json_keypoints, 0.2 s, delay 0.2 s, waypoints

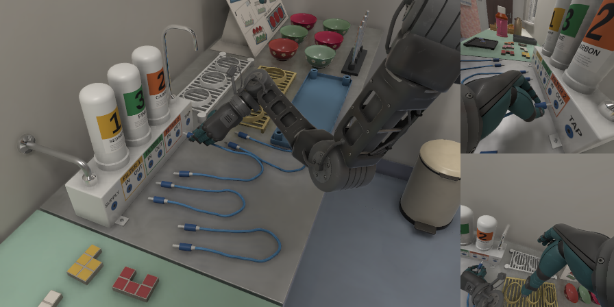R 461 -33 406, 8 5 -100, 96 -26 7, 96, tips 15 -12 123, 21 106 124, 4 106 125, -13 107 122. L 534 112 56, 72 3 -70, 4 -100 1, 3, tips 16 -34 124, 16 -59 125, 7 -44 64, -10 -41 57. Base. Camera 94 859 737, 31 -69 -65, -91 -41 0
{"right": {"points": [451.2, -38.5, 525.7, 405.3, -17.4, 402.3, 516.9, -48.0, 410.1], "thumb": [14.9, -12.0, 123.1], "index": [21.1, 105.6, 124.2], "middle": [3.9, 106.3, 125.3], "ring": [-12.6, 106.7, 121.6]}, "left": {"points": [447.9, 108.9, 140.0, 534.4, 100.5, 56.5, 533.5, 123.2, 56.3], "thumb": [15.7, -34.0, 123.9], "index": [15.7, -59.2, 124.9], "middle": [6.6, -44.3, 64.2], "ring": [-9.8, -41.2, 56.8]}, "base": [0.0, 0.0, 0.000]}

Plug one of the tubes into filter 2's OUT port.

{"right": {"points": [451.2, -39.0, 525.6, 405.2, -17.9, 402.3, 516.9, -48.6, 410.1]}, "left": {"points": [447.1, 109.0, 139.9, 533.6, 102.0, 56.4, 532.8, 122.0, 56.2], "thumb": [17.6, -48.0, 119.0], "index": [17.7, -46.1, 120.0], "middle": [6.6, -45.3, 63.2], "ring": [-9.8, -41.3, 56.7]}, "base": [0.0, -0.2, 0.000]}
